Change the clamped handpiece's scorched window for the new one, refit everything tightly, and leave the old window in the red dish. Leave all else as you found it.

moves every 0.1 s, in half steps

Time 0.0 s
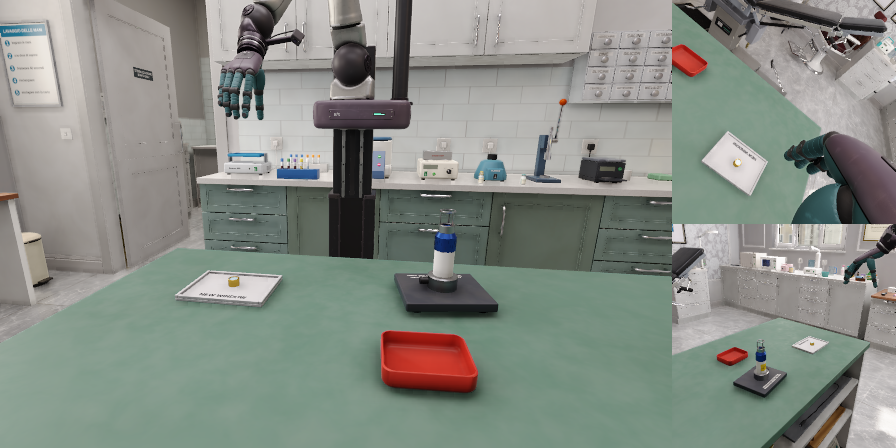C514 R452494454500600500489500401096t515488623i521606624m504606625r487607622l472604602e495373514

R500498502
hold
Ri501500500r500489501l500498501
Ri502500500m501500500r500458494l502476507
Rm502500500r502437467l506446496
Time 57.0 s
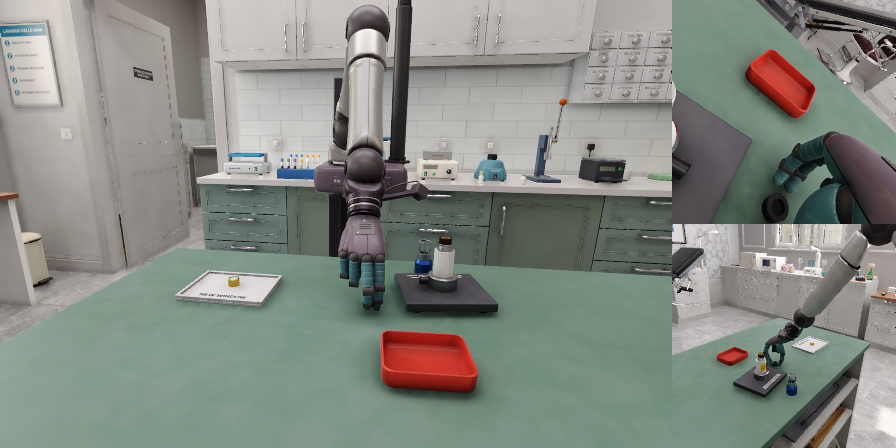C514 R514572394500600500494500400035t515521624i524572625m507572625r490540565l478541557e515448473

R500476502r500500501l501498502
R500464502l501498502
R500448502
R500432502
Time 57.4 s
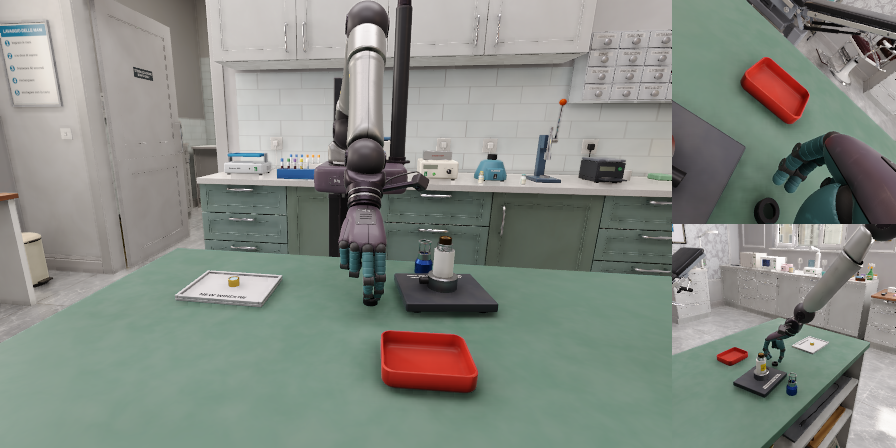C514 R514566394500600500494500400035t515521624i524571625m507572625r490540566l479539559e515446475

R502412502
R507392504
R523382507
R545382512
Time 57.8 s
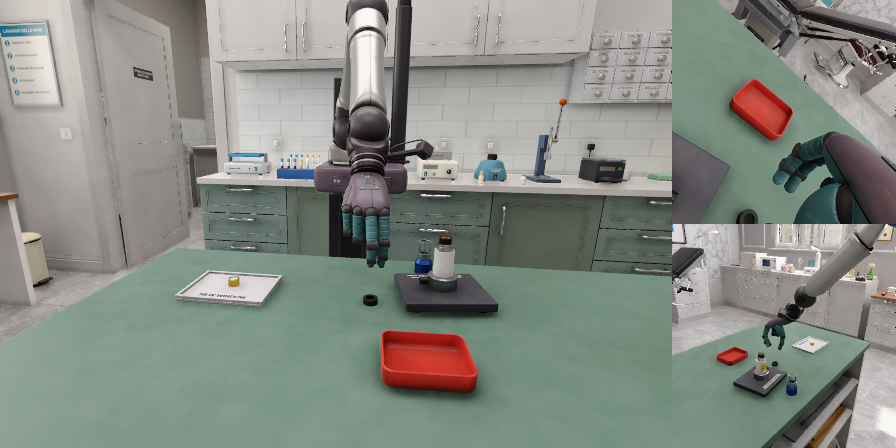C514 R516551394500600500494500400035t515521624i524571625m507572625r490540566l479539559e515438483

R574400518
R597422523
R615450527
R621472526
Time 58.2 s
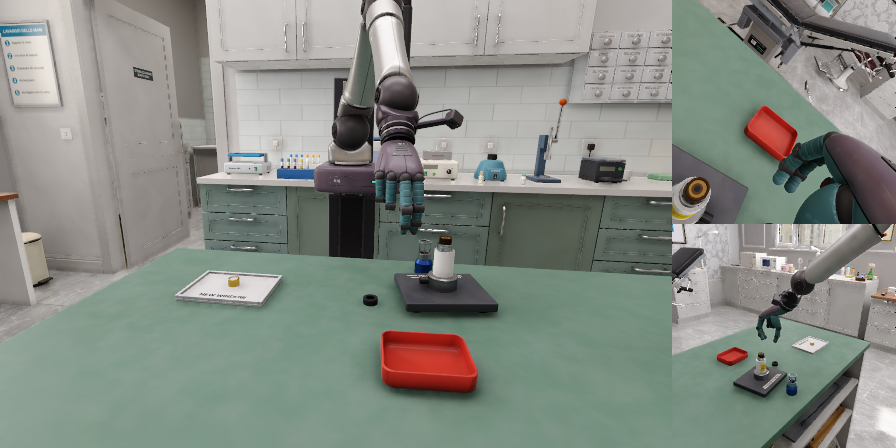C514 R530539397500600500494500400035t515521624i524571625m507572625r490540566l479539559e525432492

R613492525
R596504521
R566514516
R537518510
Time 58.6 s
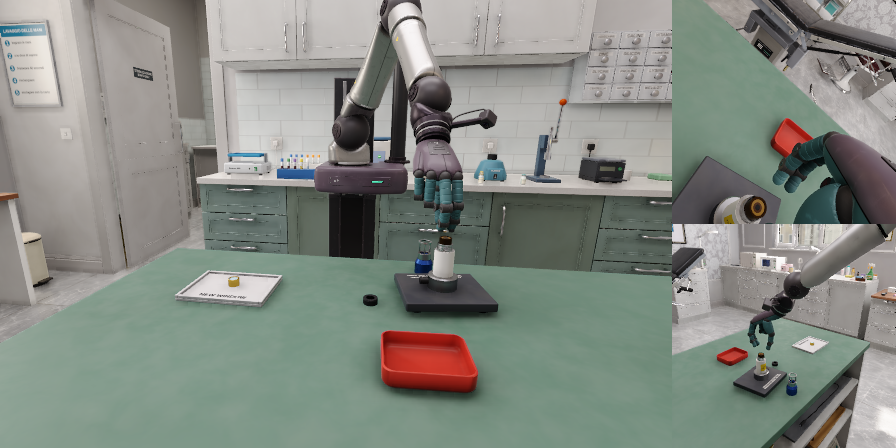C514 R545540400500600500494500400035t515521624i524571625m507572625r490540566l479539559e536433496

R515516505
hold
hold
R499500504
hold
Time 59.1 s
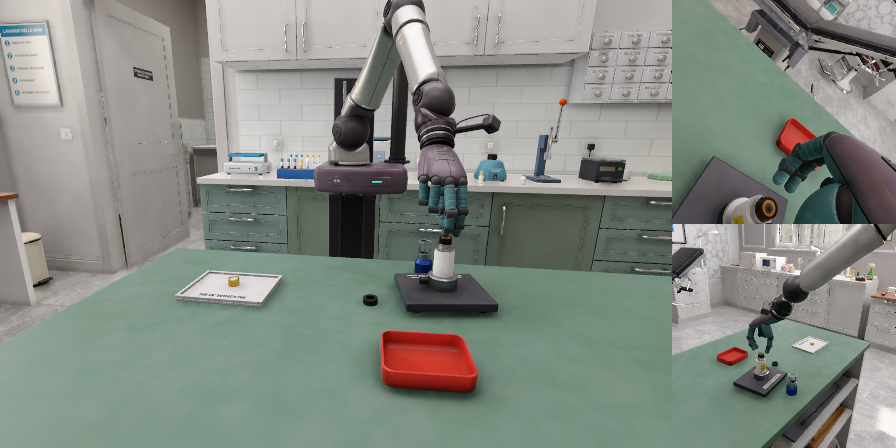C514 R546542400500600500494500400035t515521624i524571625m507572625r490540566l479539559e539434496

hold
R500504502i500501500m500499500
R500508502t500505499i500499500m499497499r500500499l500500499
R500516502t500500501i500501500m500499500r500500501l500500501
R499520504t500504499i500499500m500498499r500500499l500501500
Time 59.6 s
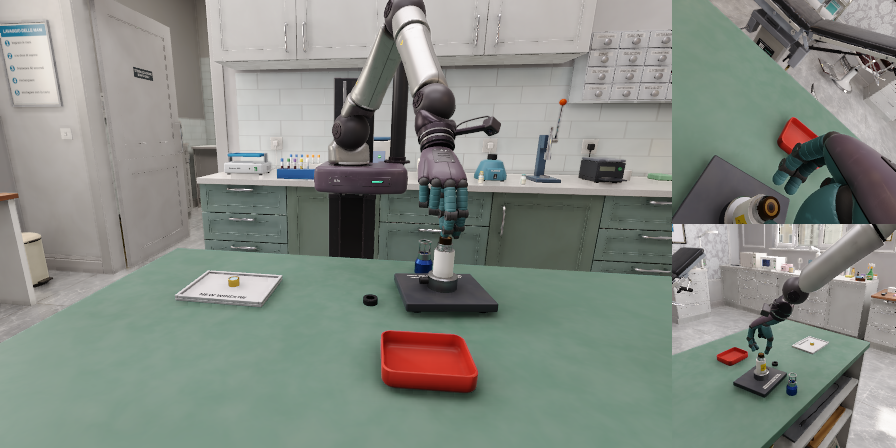C514 R546543400500600500494500400032t515524624i524571625m506570625r490540566l479539559e539434496

R499520504t500499500i500501500m500501500r500500501l500500501
R497516503i500499500m500500501
Rm500500501
R498504502
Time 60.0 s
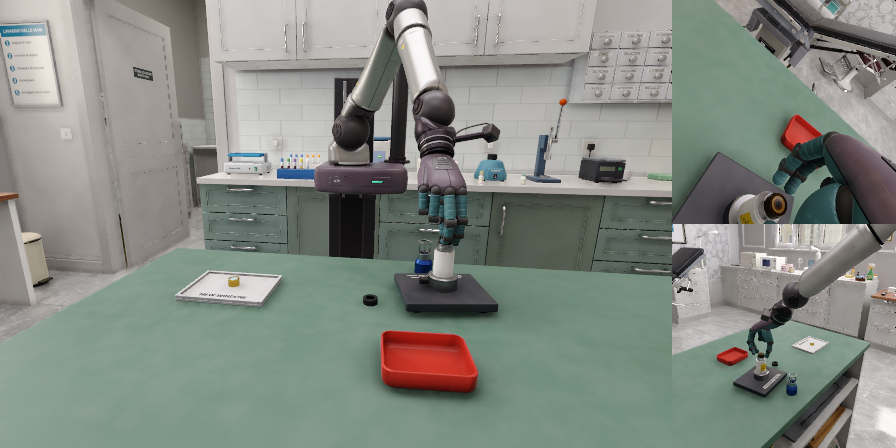C514 R546546400500600500494500400032t515523624i524571625m506571626r490540566l479539560e540436494

hold
hold
hold
Rt500511500i500490500m500489499
hold
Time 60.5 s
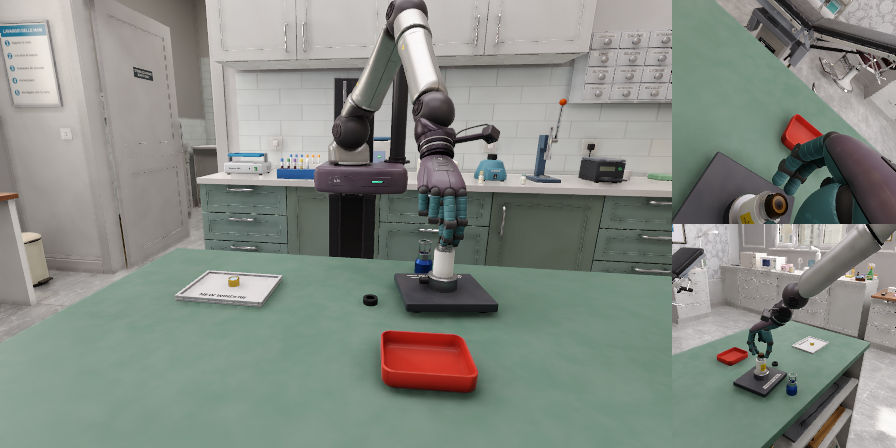C514 R546546400500600500494500400027t515525624i524568625m507567626r490540566l478539560e540436494

Rt500509500i500490500m500494499
Rt500498500m500501500
Rt500502499i499501500m500497499r500500499l500500499
Rt501504499r500500497l501500497
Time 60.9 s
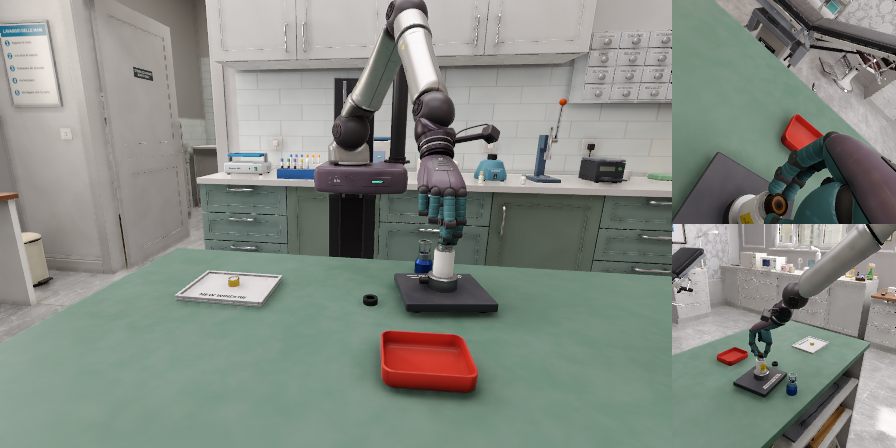C514 R546546400500600500494500400016t515530624i524561625m507563625r490540566l478539560e540436494

R497496503i499500499
R497494503i500498499m500496499r500500497l501500497
R499488504t500503499r500500497l500501498
R500484502t499504499
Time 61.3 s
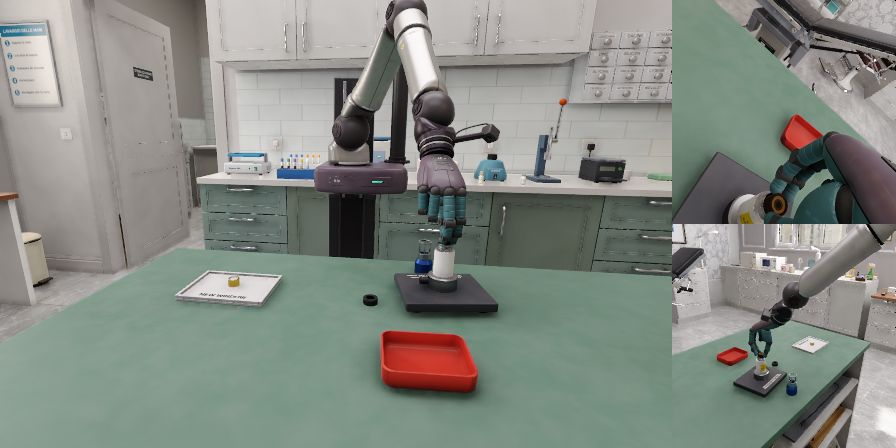C514 R546546400500600500494500400015t516531624i523561625m507562625r490540562l479539556e540435494

R498476498i500499500r500501498l500501499
R494466490
R484466468l500500499
R472474439
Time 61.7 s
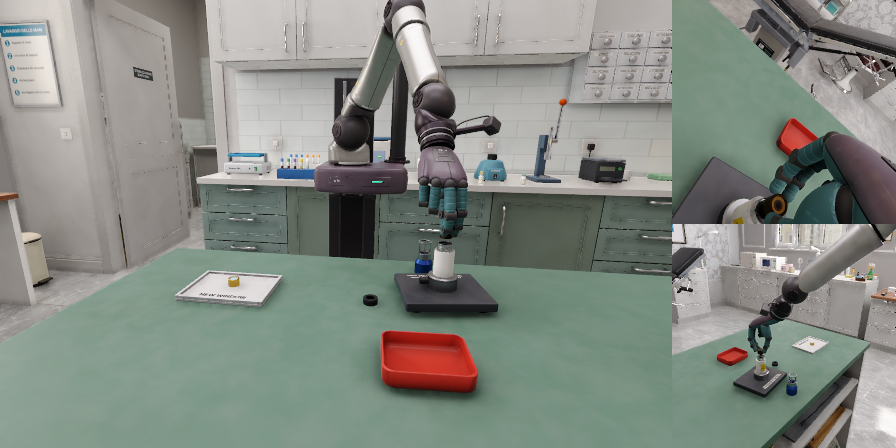C514 R546542399500600500494500400015t515531624i524561625m507561625r491541560l479540555e538434495

R463486408
R455494386
R450496373
R447498368
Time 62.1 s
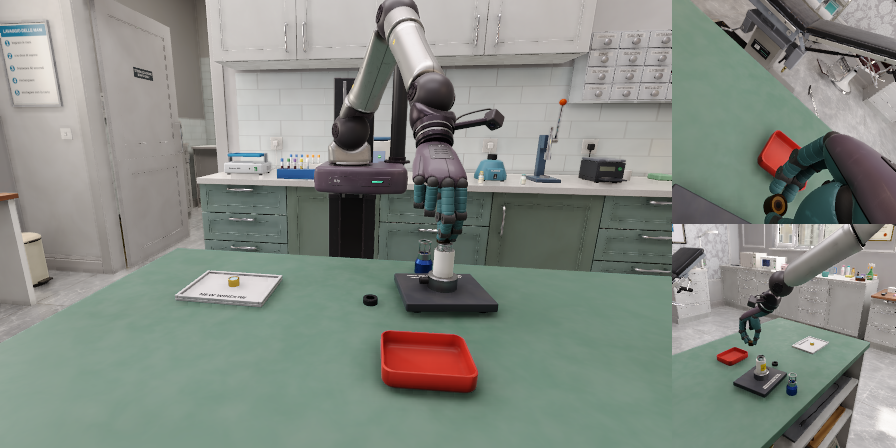C514 R540540383500600500494500400015t515531624i524561625m507561625r491541560l479540554e532440485

R447506368
R446520370t500505499r499501499
R450544381t500506499i500499500m499496499
R457572397i500498500l500501499
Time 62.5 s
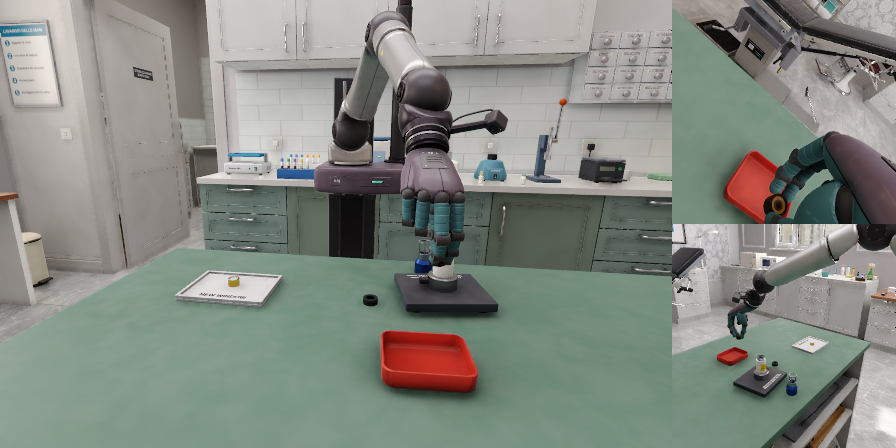C514 R532543363500600501495501400015t515531624i524561625m507562626r490541560l478540554e525453471

R466590421t501507498m499495498r500501499
R476598448i499497499m500494498r500501498l500501499
R486588472t500507498l501500499
R492568488t500506498
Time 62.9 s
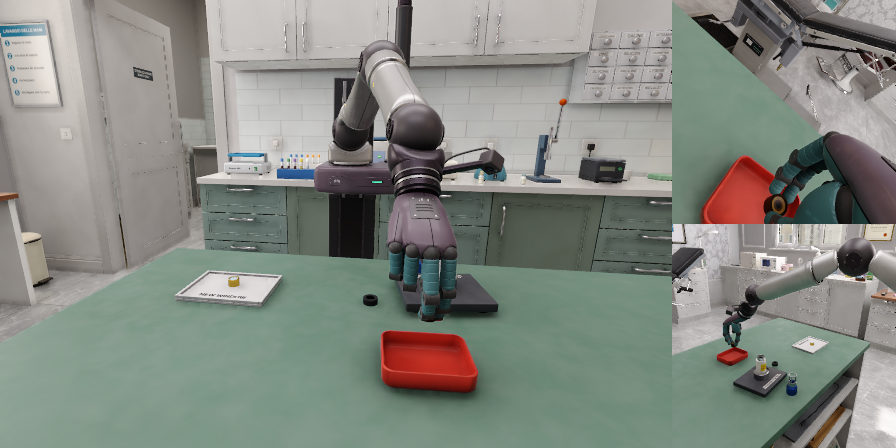C514 R528557352500600501494501400014t516531624i523560625m506561626r490542558l478541553e522469461

R497544497t500505499i500499500m500496498
Rr500499501l500500501
Rt499506499
hold
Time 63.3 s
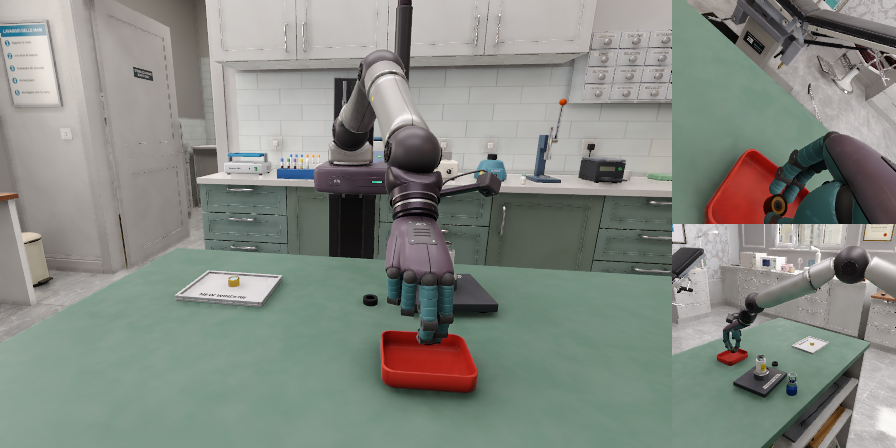C514 R527563351500600500494500400015t515531624i523560625m506561625r490542559l478541553e522473460

hold
hold
R496508501
R492518498
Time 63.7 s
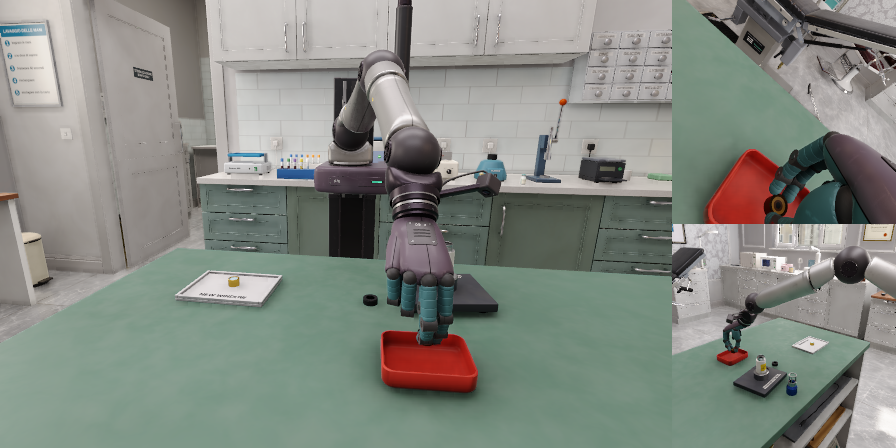C514 R527563351500600500494500400014t515531625i523560625m506561625r490541559l478541554e522473460

R492528498
R494534499
R498532502
R498524502
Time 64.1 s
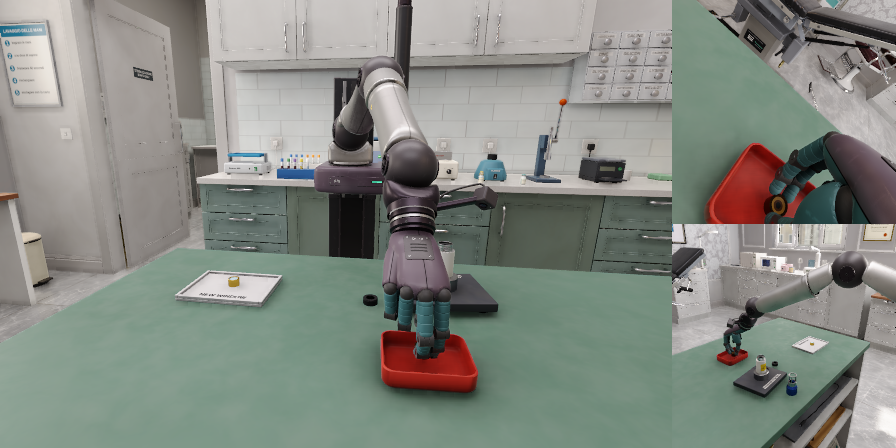C514 R527568351500600500494500400014t515531625i523560625m506561625r490541559l478541554e521477459

R497518503
R497510503
hold
R500502502
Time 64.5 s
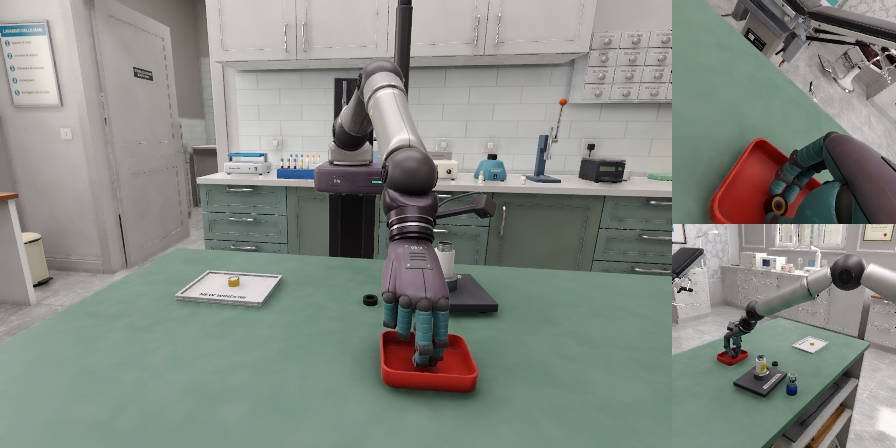C514 R527570351500600500494500400014t515531625i523560625m506561625r490541559l478541554e521478458

hold
hold
hold
Rt500503499m500497499
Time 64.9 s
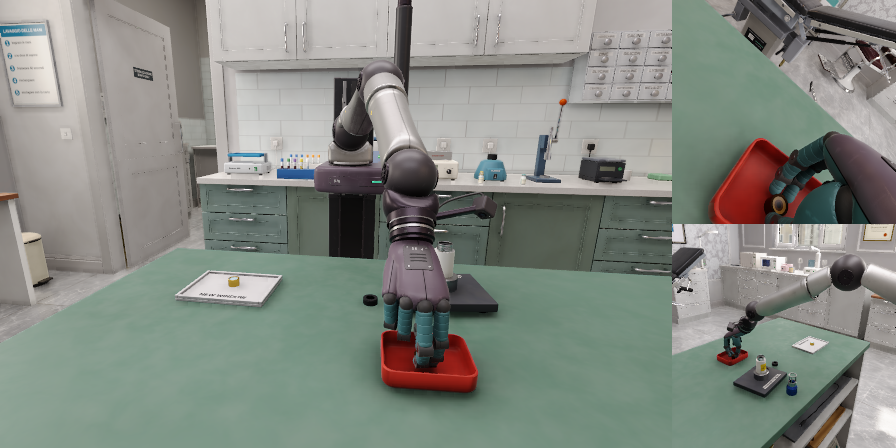C514 R527570351500600500494500400014t515531625i523560625m506561625r490541559l478541554e522479458

Rt501500500i500500501m500500501
Rt500498500i500502500m500502500
Rt500496500i500505500m500504500
Rt500494500i500508499m500507499r500500502l500500501
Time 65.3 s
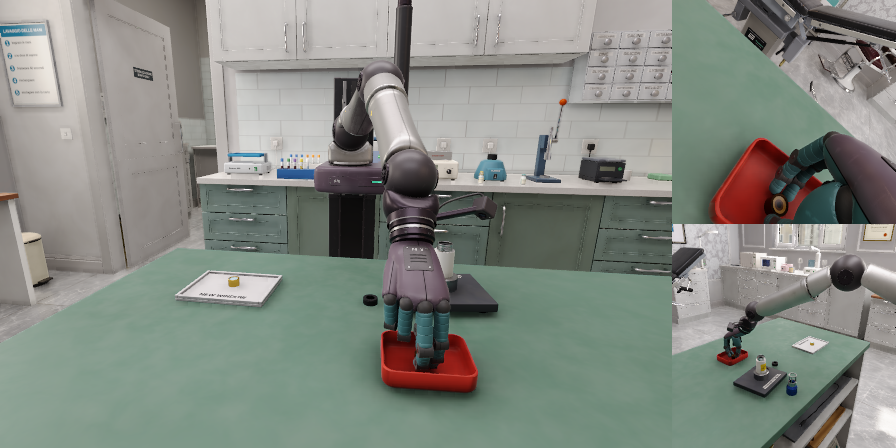C514 R527571351500600500494500400019t515529625i523562625m506563626r490541559l478541554e522479458

Rt500496500i500506500r500498503l501498503
Rm500503500r500498503l500499504
Rr500499503l501499504
R497494503l500500502
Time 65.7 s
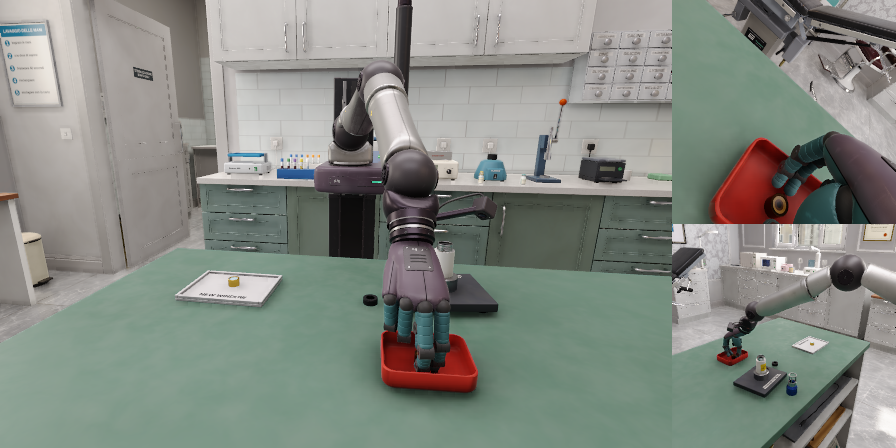C514 R527571351500600500494500400029t515525625i524568625m506569625r490540563l478540558e522479458

R497488503r500500502l500500501
R497478503r500500502l500500501
R500464502
R490456508
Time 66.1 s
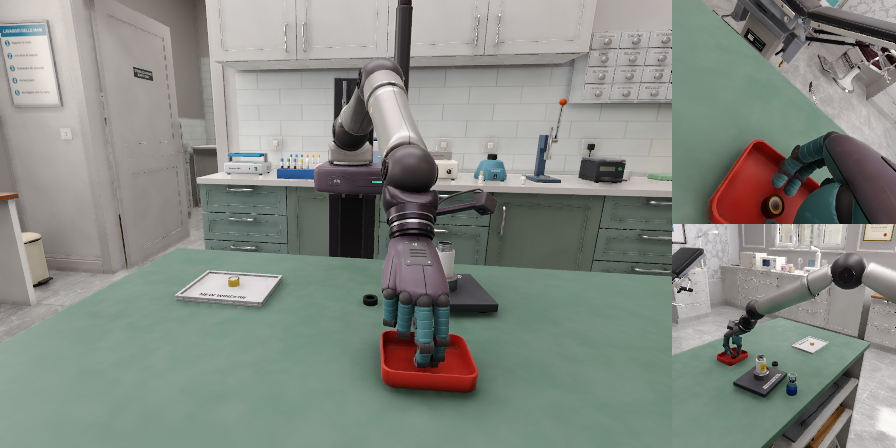C514 R527568351500600500494500400029t515525625i524568625m506569626r490540565l478539559e521477458

R475452521r500501501
R448458540
R419472562
R399484578
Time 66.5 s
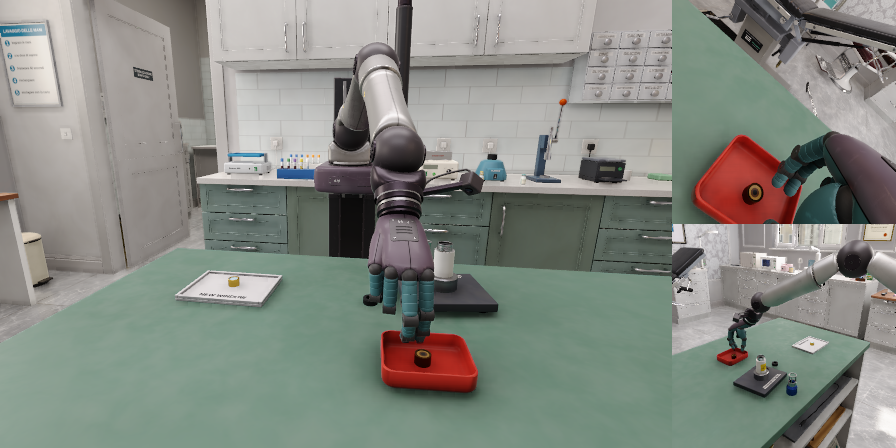C514 R521562355500600500494500400029t515525625i524568625m506569626r490540566l478539559e518468461

R384494590
R381496595
R379498597
R377498596
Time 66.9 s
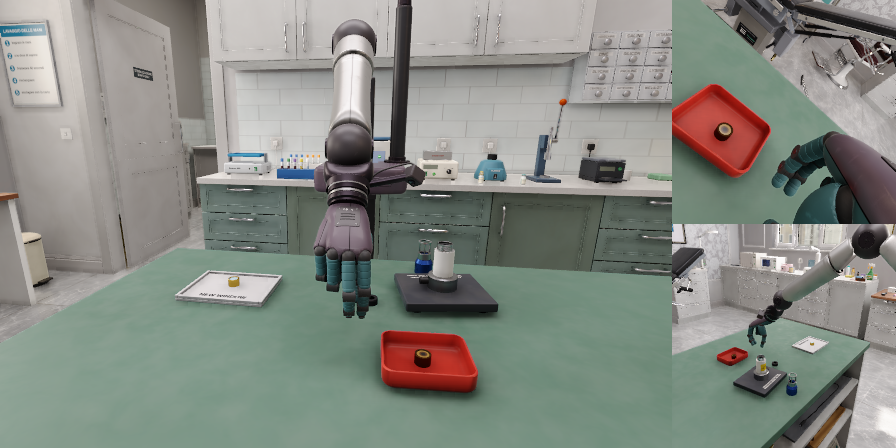C514 R503561369500600500494500400029t515525625i524568625m506569626r490540566l478539559e506456467

R377498596
R377498596
R379498597
R379498597
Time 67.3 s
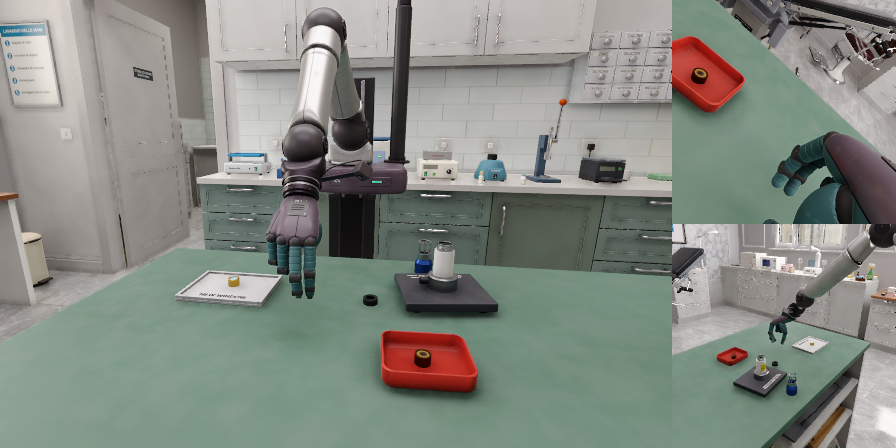C514 R485561383500600500494500400029t515525625i524568625m506569626r490540566l478539559e489449475

R379498597
R377498594
R377498594
R384502590
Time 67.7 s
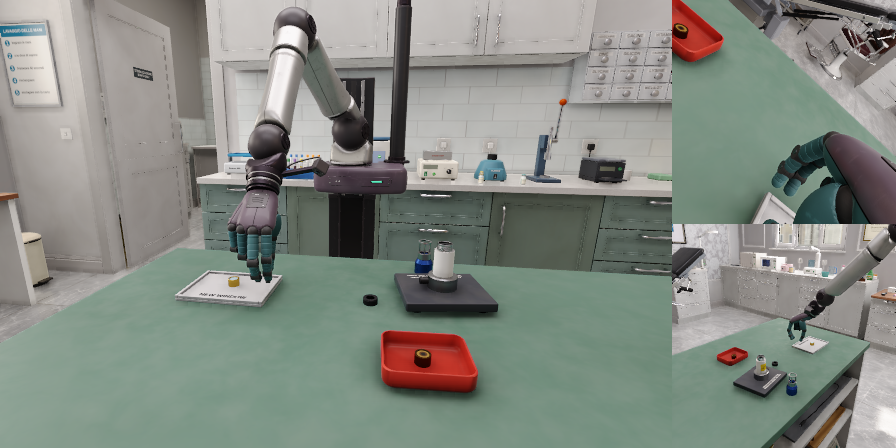C514 R468561396500600500494500400029t515525625i524568625m506569626r490540566l478539559e471446486

R396506582
R421514565
R448522542
R475522523
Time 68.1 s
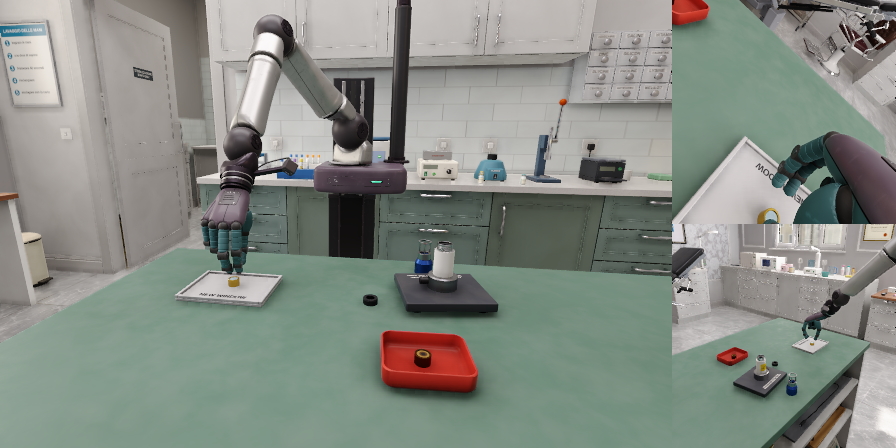C514 R452563408500600500494500400029t515525625i524568625m506569626r490540566l478539559e458447497

R490516510
hold
hold
hold
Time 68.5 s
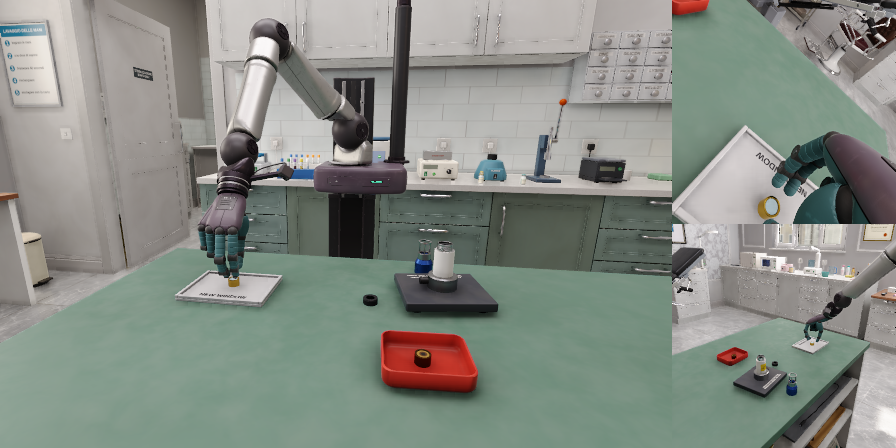C514 R451565410500600500494500400029t515525625i524568625m506569626r490540566l478539559e456449497

hold
R500504500t500498500i500502500m500502500
R498510498
R498516498t500499500
R498520500
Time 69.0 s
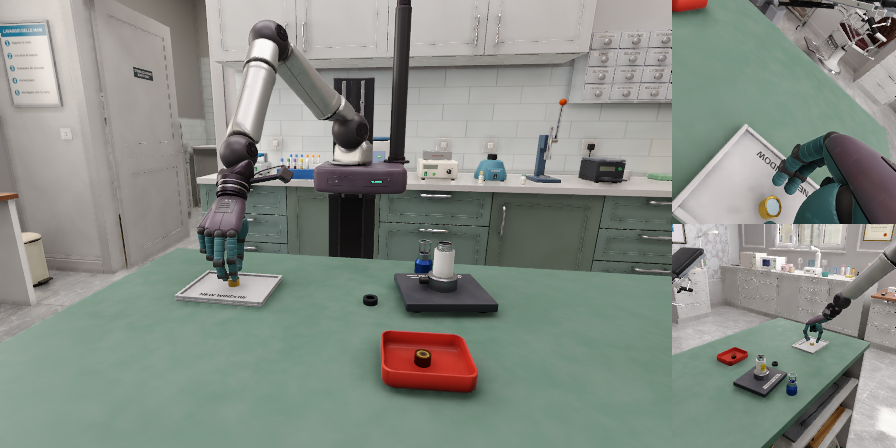C514 R450567409500600500494500400032t515523625i524570625m506571626r490540566l478539559e456450496

R500518502
R500516502
R500510502
hold
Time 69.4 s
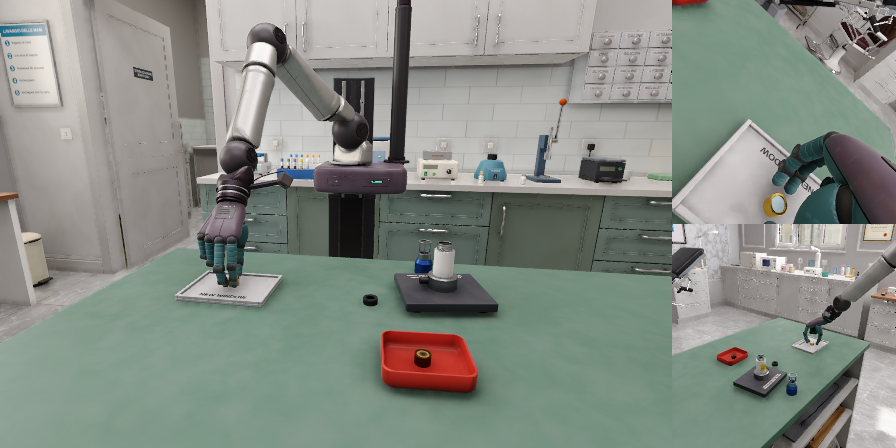C514 R450569409500600500494500400032t515523625i524570625m506571626r490540566l478539559e455451495

hold
hold
Rt500507500i500494500m500493500
Rt500503500i500497500m500498500
Rt501507498i500497499m500497498r500500498l501500499
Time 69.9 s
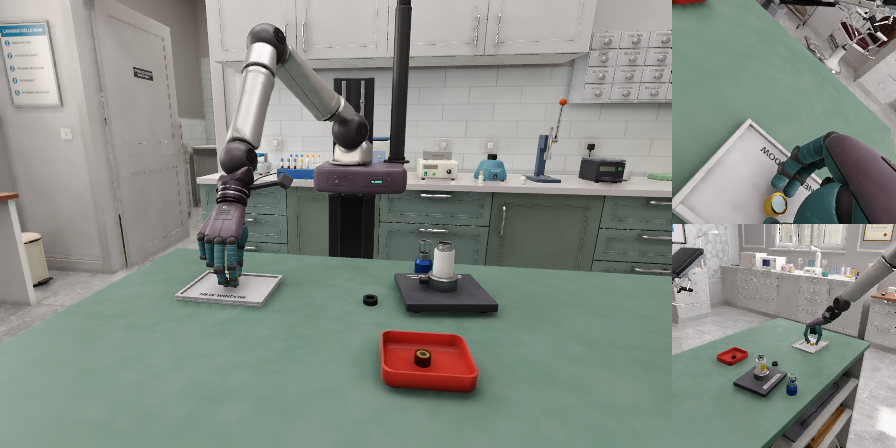C514 R450570409500600500494500400024t515527625i524567626m506567626r490540566l478539559e455452495

Rt500505500i500494500m500494500r500499500l501500500
Ri500496500m500496500
Ri500496500m500496500r500500501
Ri500499500m500499500
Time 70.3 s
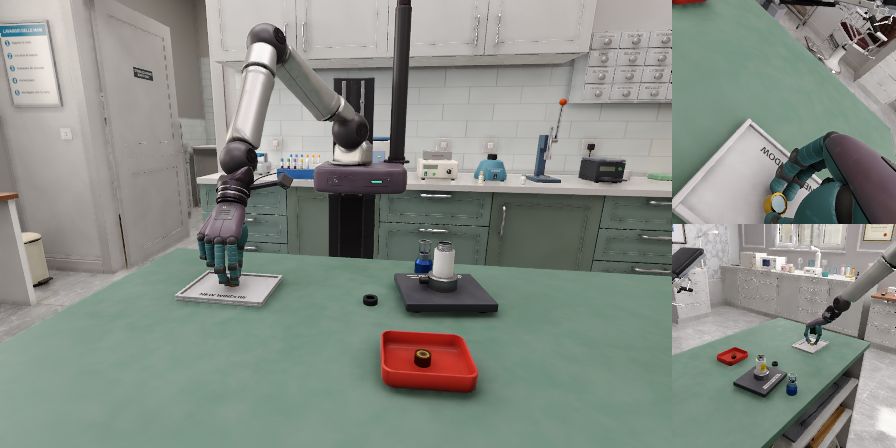C514 R450570409500600500494500400017t515531625i524563625m506563625r490540566l479539559e455452495

Rt501504498i500498499m500498499r500501498l500500499
Rt501505498r500500497l500500497
R502494502t501506498i500496499m500496499r500500497
R502486502r500500497l500500498
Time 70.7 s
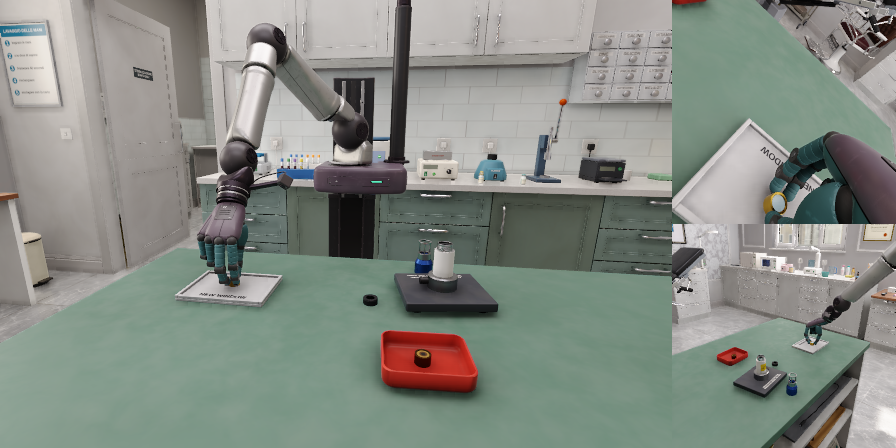C514 R450570409500600500494500400015t515532624i524562625m506563625r490540563l479539557e455452495

R502474500r500500497l500500498
R504458501t500506499r500501498
R508434500r500501498l500501498
R518410502
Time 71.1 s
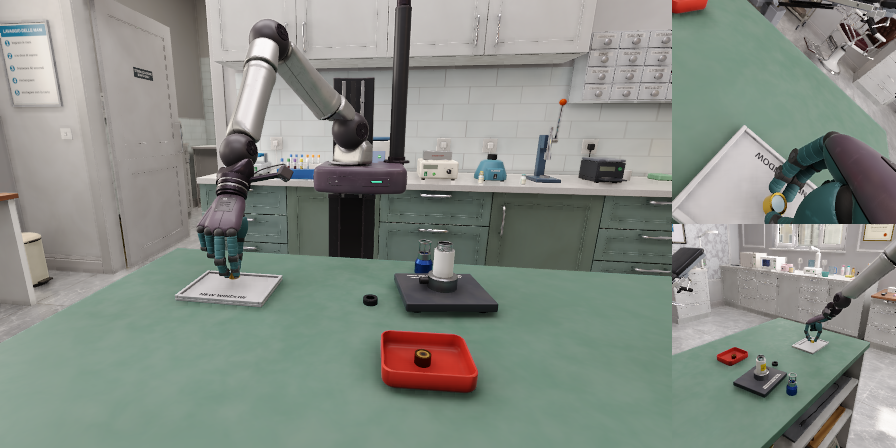C514 R451565409500600500494500400015t515532624i524561625m507562625r490541560l479540555e456448497

R537392498r500501498
R560384497l500500499
R585394494t501507498
R606410492
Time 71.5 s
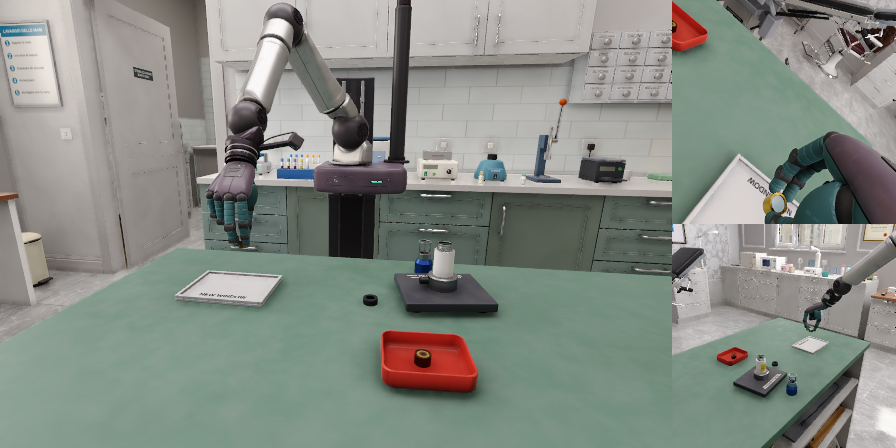C514 R458548408500600500494500400015t515532624i524561625m507562625r490542559l478540553e466437501

R625436490
R637458489l500501499
R644478488i499496499r499501499
R646488489
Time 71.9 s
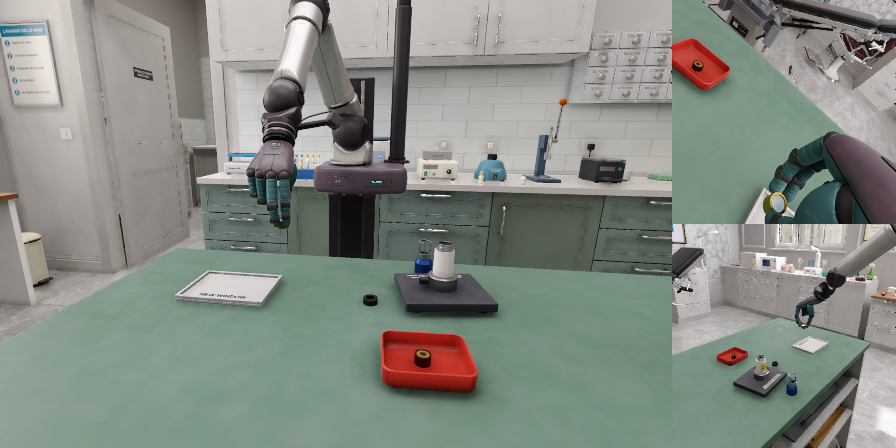C514 R477540406500600500494500400014t515532624i524561625m507562625r490542558l478541553e483430500

R646494487
R648496489
R648496489
R648498489
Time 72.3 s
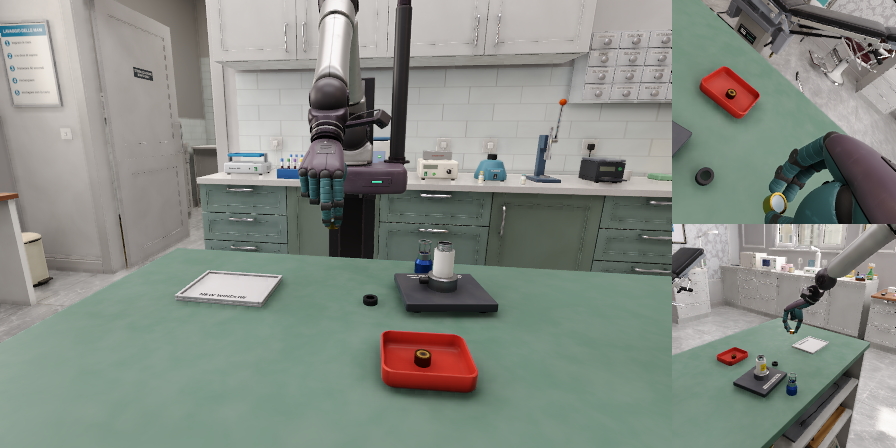C514 R500540404500600500494500400014t515532624i524561625m507562625r490542558l478541552e501428496

R648498487
R648498487
R648498487
R648498489
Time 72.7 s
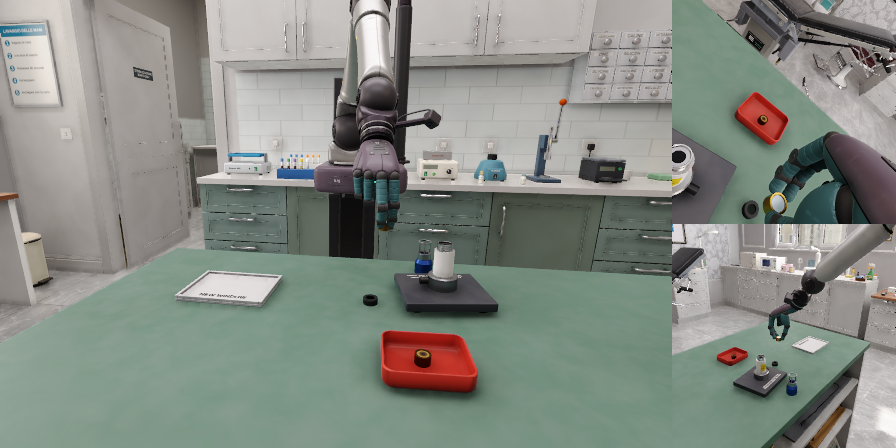C514 R522540401500600500494500400014t515532624i524561625m507562625r490542558l478541552e520429495

R639498489
R624502492
R593512494
R560522497
